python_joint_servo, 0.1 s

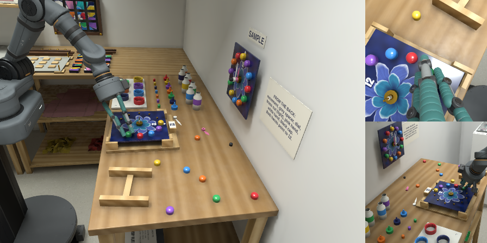R joints -82 100 27 112 -69 23 52, 515 -84 56, 38 -44 -81, -40 -87 29, 28. Torso joints 644. Camera 551 -884 591, 18 83 -52, 98 -17 6
arm.servo_j([-1.426, 1.750, 0.468, 1.963, -1.199, 0.398, 0.911])
arm.gripper.move(0.028)
torso.move(0.644)

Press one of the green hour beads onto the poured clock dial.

arm.servo_j([-1.437, 1.762, 0.503, 1.949, -1.218, 0.391, 0.938])
arm.gripper.move(0.019)
